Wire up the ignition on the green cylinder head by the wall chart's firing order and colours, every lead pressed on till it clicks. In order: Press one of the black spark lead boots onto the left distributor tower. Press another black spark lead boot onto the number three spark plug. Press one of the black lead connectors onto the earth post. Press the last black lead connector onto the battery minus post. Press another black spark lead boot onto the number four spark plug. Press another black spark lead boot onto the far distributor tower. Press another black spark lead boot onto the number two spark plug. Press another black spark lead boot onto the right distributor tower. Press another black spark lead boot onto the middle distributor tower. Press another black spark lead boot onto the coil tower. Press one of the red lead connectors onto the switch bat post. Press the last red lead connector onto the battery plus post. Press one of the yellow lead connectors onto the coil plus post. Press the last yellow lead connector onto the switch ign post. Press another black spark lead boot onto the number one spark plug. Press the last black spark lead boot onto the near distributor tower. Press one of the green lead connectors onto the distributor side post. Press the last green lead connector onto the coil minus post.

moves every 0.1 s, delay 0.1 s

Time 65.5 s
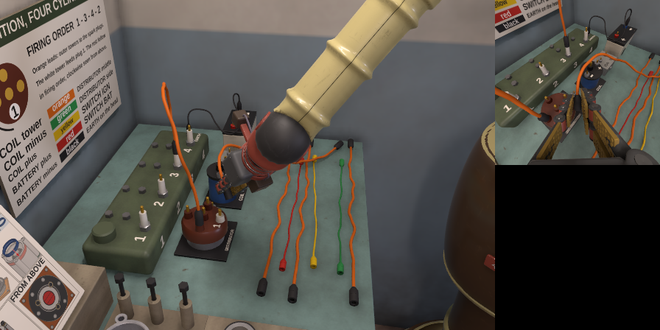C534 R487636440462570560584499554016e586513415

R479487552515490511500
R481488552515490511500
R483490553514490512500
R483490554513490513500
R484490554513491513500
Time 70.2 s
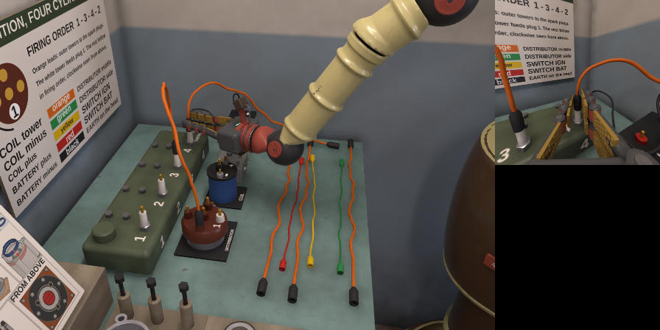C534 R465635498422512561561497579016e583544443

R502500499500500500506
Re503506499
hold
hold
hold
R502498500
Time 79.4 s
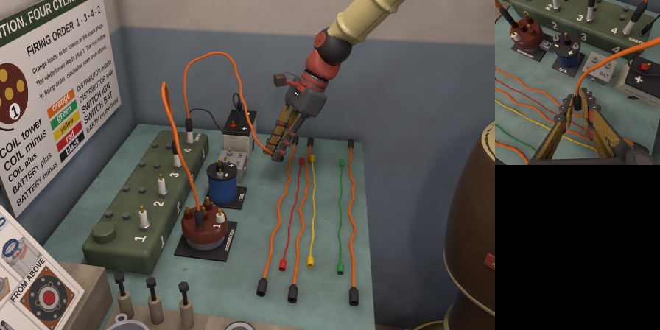C534 R515645479455588485467500594016e610509454

R463482457492489518500e490509498
R463483458491490519500e486511500
R464485457489490519500e483516501
R463485457488491520500e478519503
R463486458487492521500
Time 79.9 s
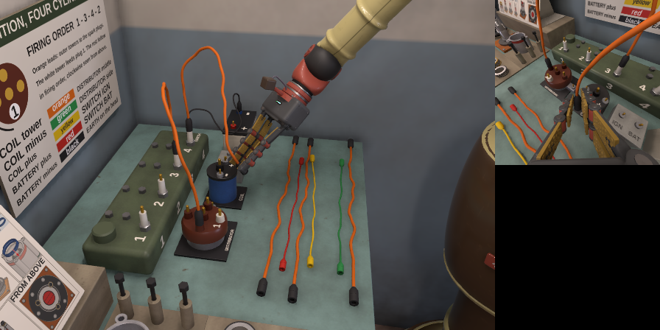C534 R495637456436567462450500587016e606514452

R464491459487494521500
R466494462487495520500e471535502
R470496467488496518500e467530502
R475498474490497514500
R483501481493498510500
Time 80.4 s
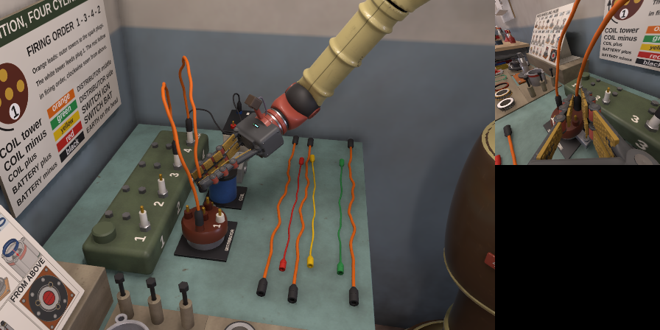C534 R475635435424531443441501580016e590532452

R488500487495499507500
R493502492497500504500
R496503496
R499502498
hold
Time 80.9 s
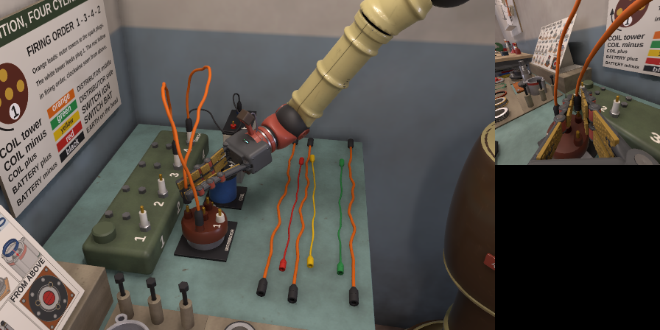C534 R471637431422523442440500580016e587538451

R501499500
R501498500
hold
hold
hold
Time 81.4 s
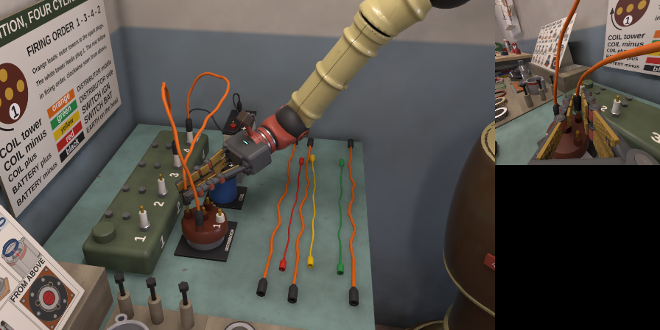C534 R470637431422523442440500580016e586538451

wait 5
R502501500501500501500
R502503500501500502500
R502504500500500502500
R502504500
R502504500
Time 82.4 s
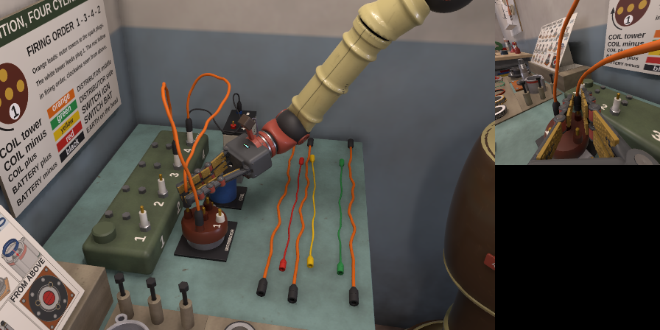C534 R471639431422522442440499580016e586540451

R502504500501500500500
R503506500
R503508500501500499500
R503509500501500498500
R504510499
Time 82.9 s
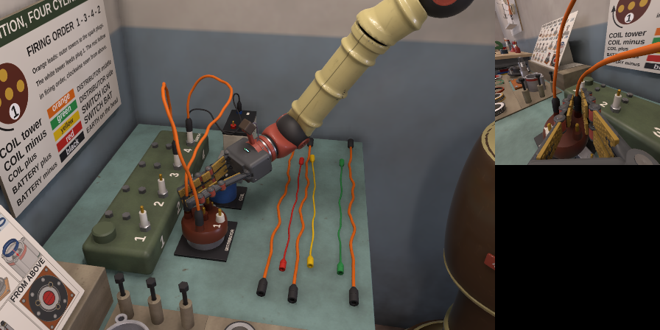C534 R471642431422522442440498580016e585543452

hold
hold
R503502500
R502499500500500500500
R501497500
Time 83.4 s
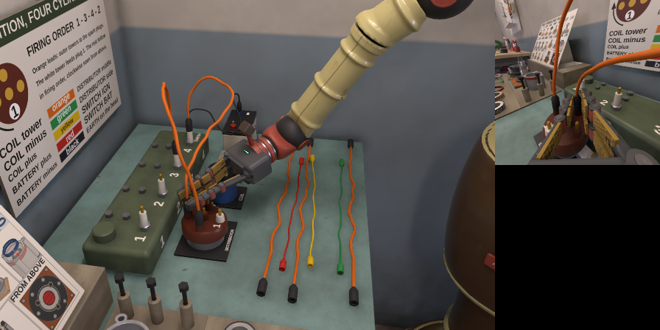C534 R471643431422523442440498580016e585543452

R501496500
hold
R501496500499500501500
hold
hold
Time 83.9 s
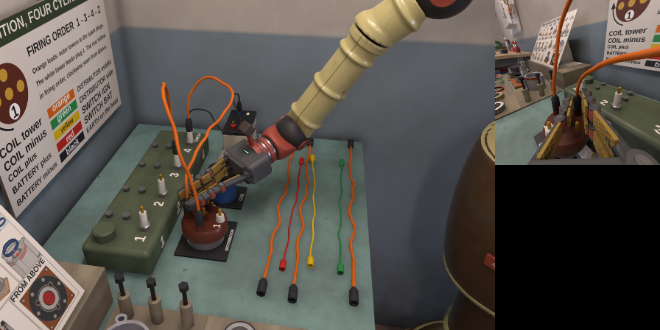C534 R471643431422522442440499580016e585543452

R501498500
R502499500501500500510
R502500500501500500506
hold
hold
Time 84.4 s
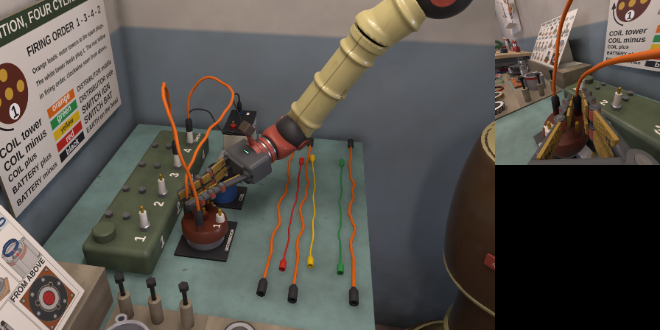C534 R471643431422522442440498580018e585543452

R502498500
R505494502
R510490505
R517486506501497498500e510489504
R523483504503493496500
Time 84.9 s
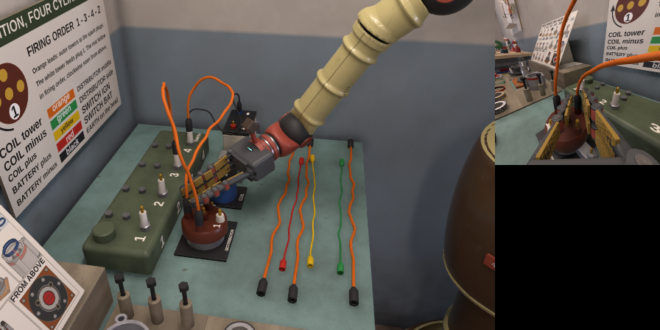C534 R473641433422523442440498580022e586541452

R530483495508484492500
R538490484513474488504
R540495478518466486500
R539501476521462486500
R535505478523459489500
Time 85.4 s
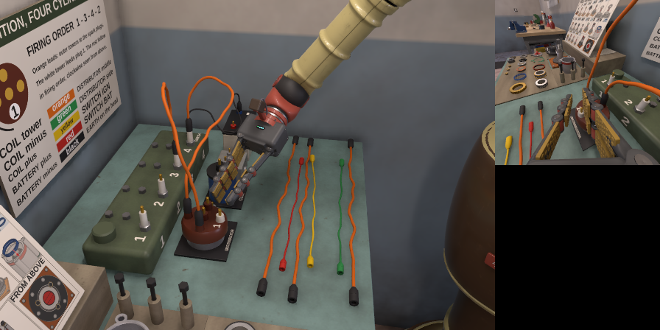C534 R491636427456548424413498549022e589528454

R532508481524457493500
R527509484523456497500
R522509486522456500500
R518509488521456503500
R513508490519455506500
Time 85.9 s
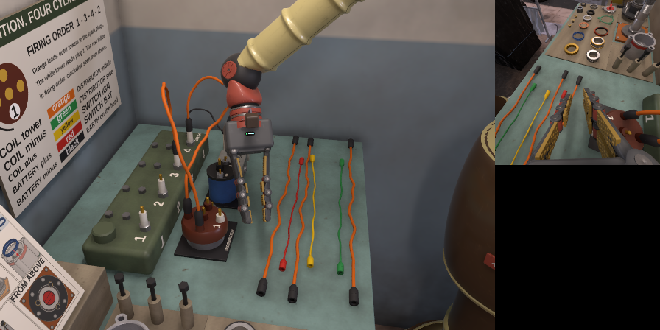C534 R504642418515580441403499474026e578523445

R510507492516454509500
R507506493514453511500
R505505493511453513500
R503504492509453514500
R502504492506453515500
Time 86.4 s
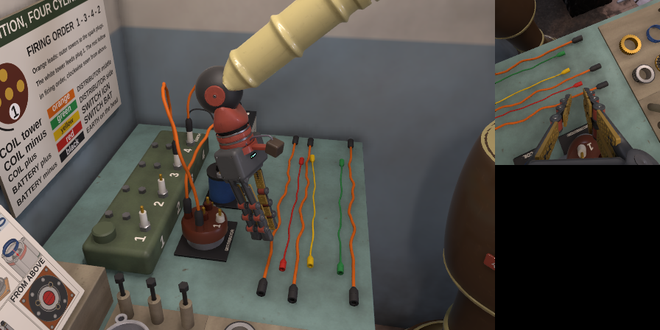C534 R508646413528595488463499407026e576521425

R501504491503453514500
R500503490500452513500
R499503489498452513500
R500503487496453512500
R500502485495453510500
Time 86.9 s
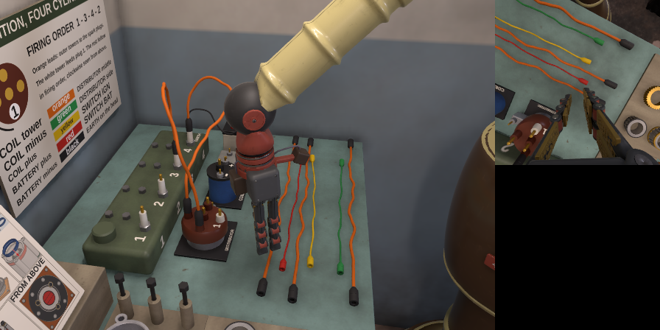C534 R507649409508600503539499408026e584516419

R500501483494454508500
R500501482493457506500
R501501483493463504500
R501501486494469503500
R501502489495477502500
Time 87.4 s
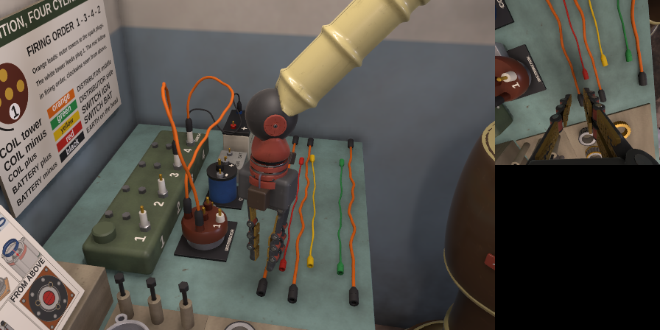C534 R507651400498600492592499461026e588514418

R501503491496484501500
R501504494498492501500
R501505498
R502504499
hold
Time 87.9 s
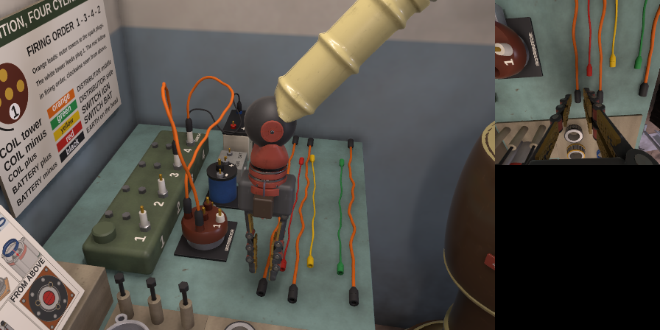C534 R507654397498599488598500480026e587516418

R501498500
Re506516500
hold
hold
R502505499
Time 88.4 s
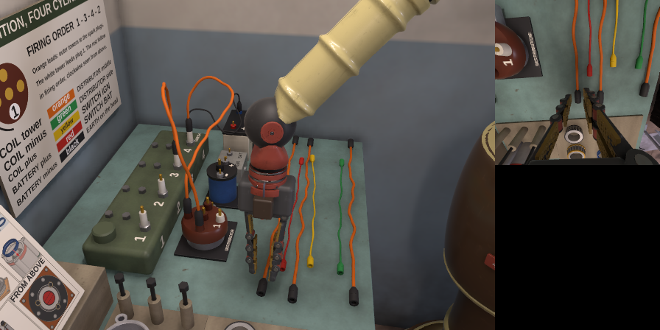C534 R507654397498599488598500480026e588517418

R502512499500499500500
R502515498
R500513498
R501510498
R501506499
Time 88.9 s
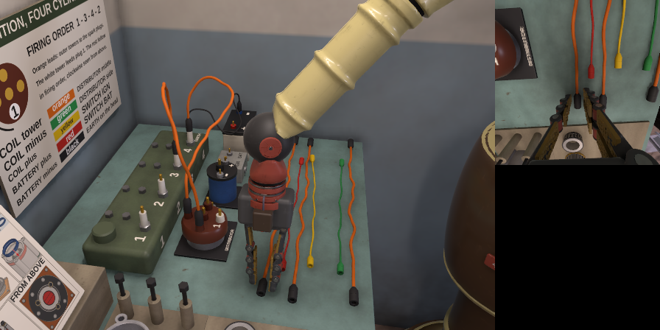C534 R507661396498599488598499481026e585521417

hold
hold
R502500500500500500484
hold
hold
hold
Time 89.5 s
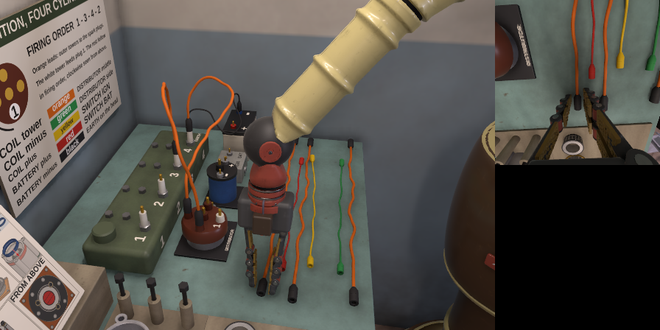C534 R507662396498599488598499481026e584522417

hold
R500499500
hold
hold
Re508511500
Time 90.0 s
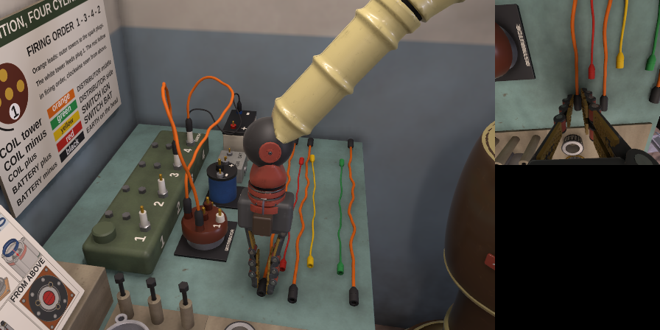C534 R507662396499599488598499481016e584522417

Re508511500
hold
hold
R502494500
R501489501
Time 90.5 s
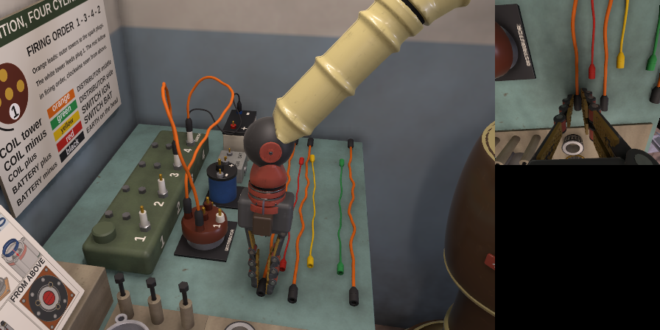C534 R507662396498599488598499481016e586524417

R500484505504496500500
R499484510509492499500
R496483516514487499500
R494482521518483499500
R492479524521481500500
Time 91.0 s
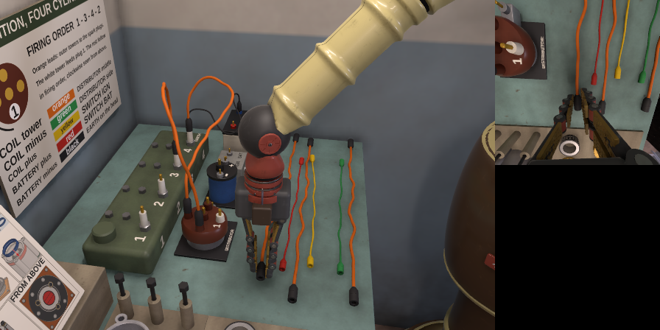C534 R505655401500600501600500495016e587521416

R492478526523480502500
R491477527524480504500
R489477528524480506500
R487478529523480507500
R484480530522480508500
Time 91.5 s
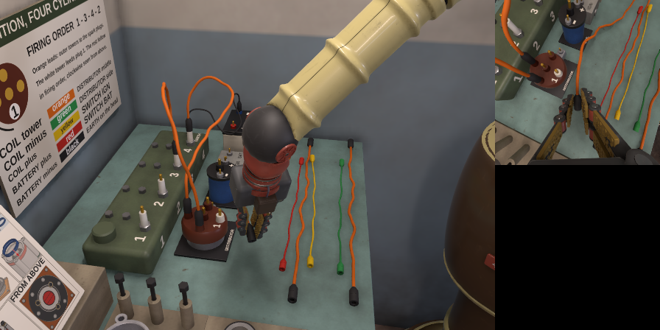C534 R500644415487591538595500531016e589518411

R482483534522480510500
R479485536521480512500
R477488537520481514500
R474490538519482515500e504517509
R471492539518482516500e496517511
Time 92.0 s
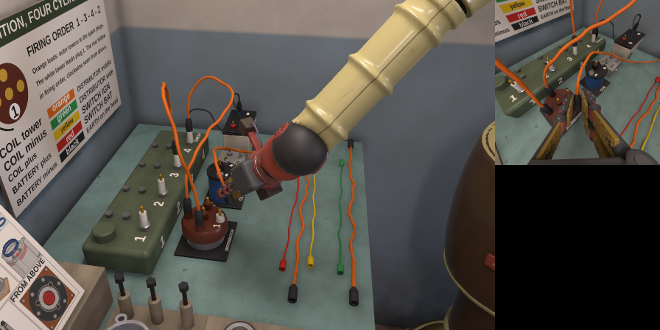C534 R489638434455568558579499562016e595520413

R467493538517482516500e489517514
R465495535516482517500e484521516
R463493530514482518500
R465489516511482517500
R469484501509482515500
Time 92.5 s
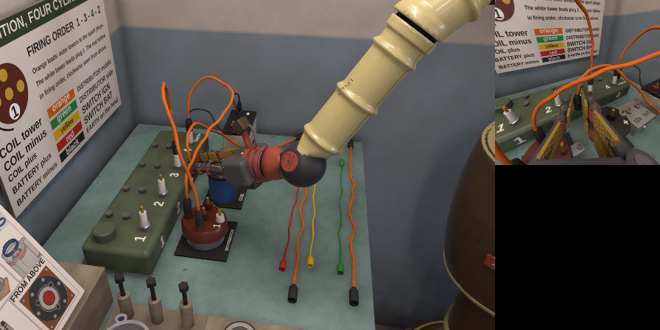C534 R469635452423534553556499583016e591529421

R476482489507483513500
R482484483505486510500
R488489484503489507500
R491494488502493504500
R494498495501496502500
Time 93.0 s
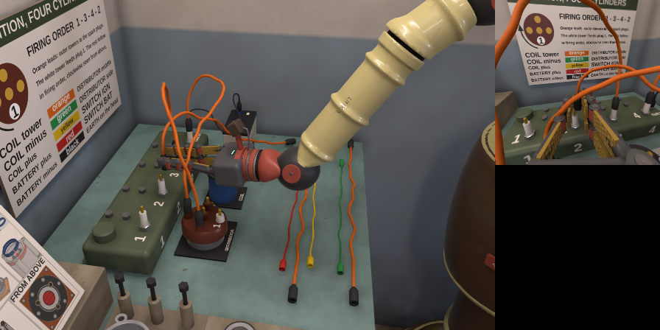C534 R458628446407515535535498594016e591538425

R496501499
R498501501
hold
Re476487498
hold
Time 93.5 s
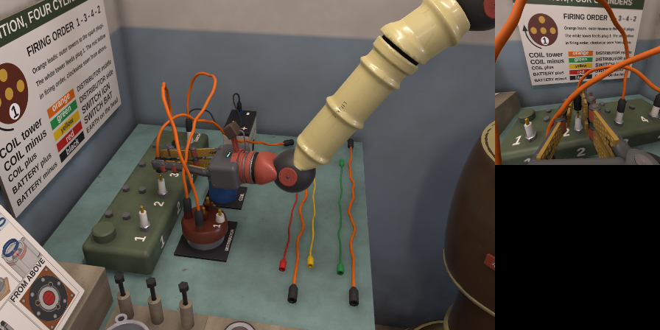C534 R456629445406514533533498594016e590540426

Re476487498
Re476487498
hold
hold
hold
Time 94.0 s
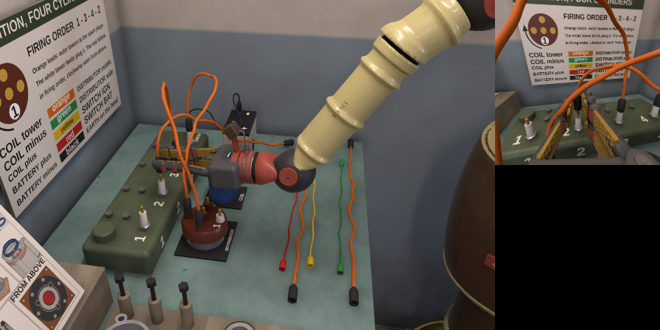C534 R456629445407514533533498594016e590540426

hold
hold
hold
hold
hold
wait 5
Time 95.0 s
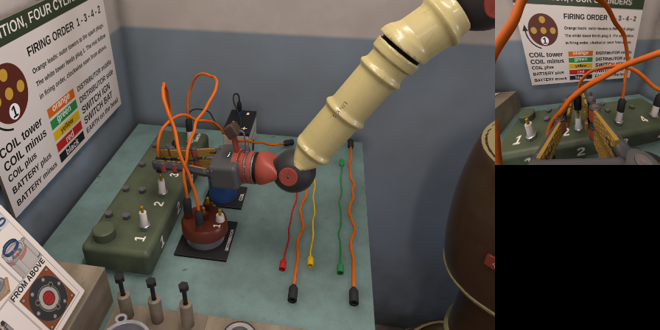C534 R456629445407514533533498594016e590540426

hold
hold
hold
hold
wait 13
R501502500500500501500
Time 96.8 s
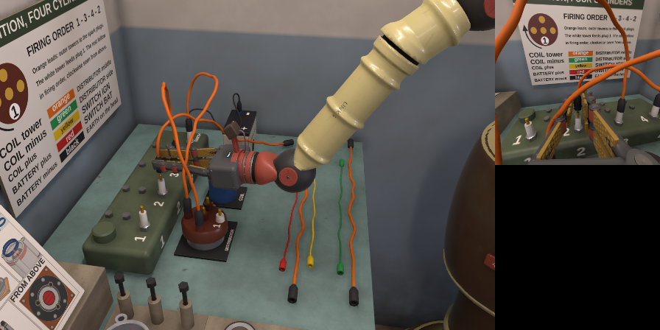C534 R456629445407514533533498594016e590540426

R501505500501500501500
R501506500
R501504500
R502504500
R503504500
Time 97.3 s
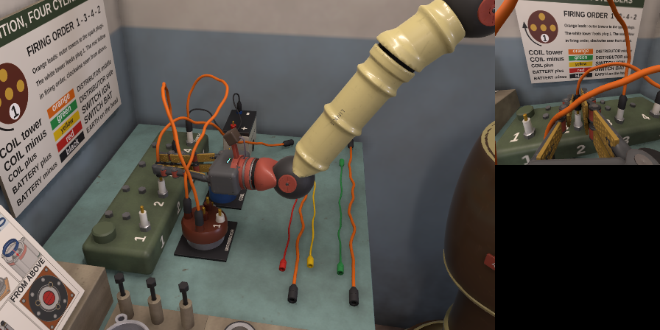C534 R456632445406512533533498594016e588543426

R502506500500500499500
R503508500
R503510500500500498500
R504511500
R504510500499500497500
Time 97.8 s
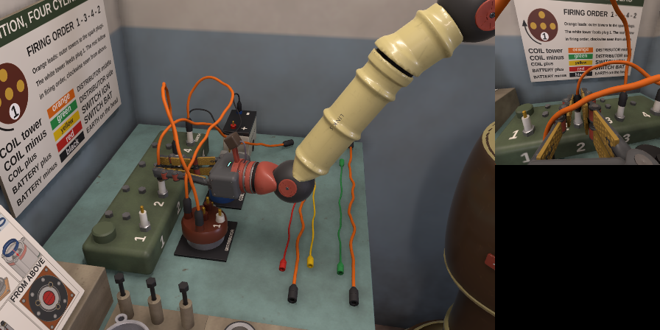C534 R456634445406512533533498594016e587545426

hold
R503504500500500499500
R502500500
R501498500500500500500
R501497500
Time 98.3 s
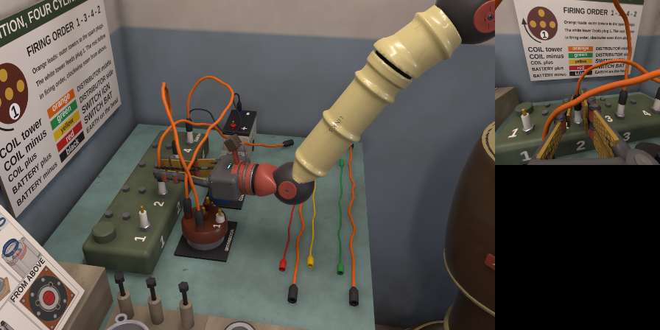C534 R456635445406512533533498594016e587545426

R501496500
Re481489498
hold
Re481491498
Re481491498
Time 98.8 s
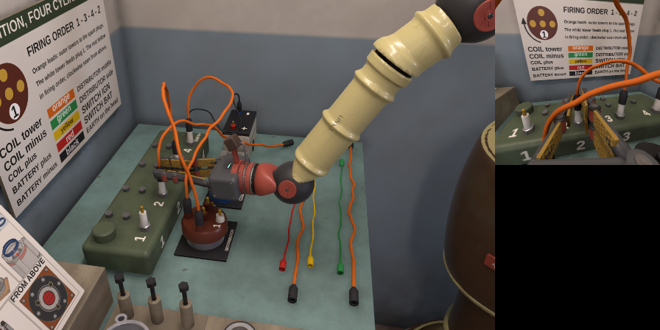C534 R456635445406513533533498594016e587545426

Re483493498
Re484494498
Re484494498
Re484494498
R501498500
R502500500500500500510
R502500500500500500506
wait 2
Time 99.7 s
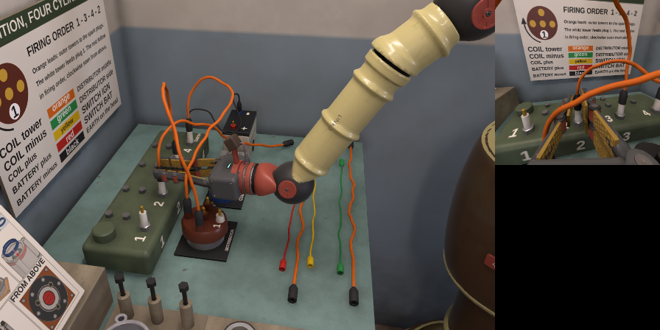C534 R456635445406513533533498594017e586544426

hold
R507497498
R512495497
R517493499500502499500
R520492504499506498500
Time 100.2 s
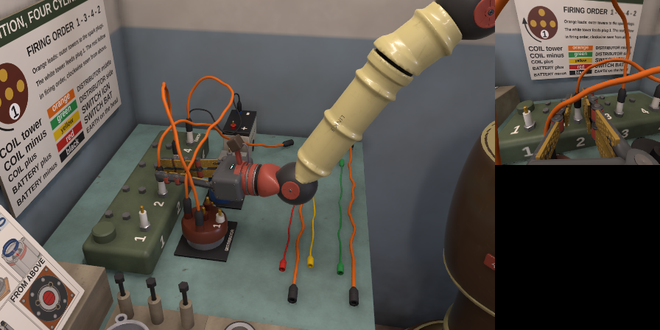C534 R458635445406513533533498594022e587543425

R525492514497513494500
R529493524495521491504
R535491532492528488500
R541493536489533486500
R544493534486536486500
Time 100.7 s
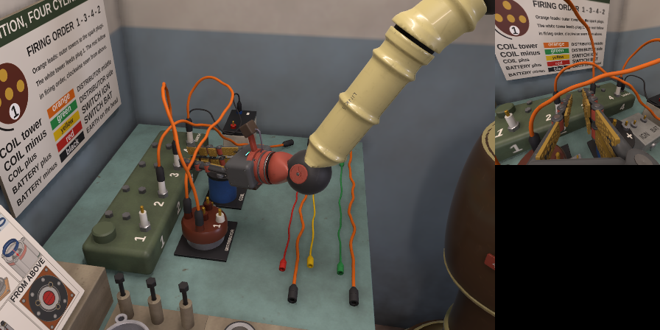C534 R472632454421527556558498582022e591531422

R547495531484538487500
R548496527482539489500
R548497523480540491500
R545498520480541495500
R542499517480542497500
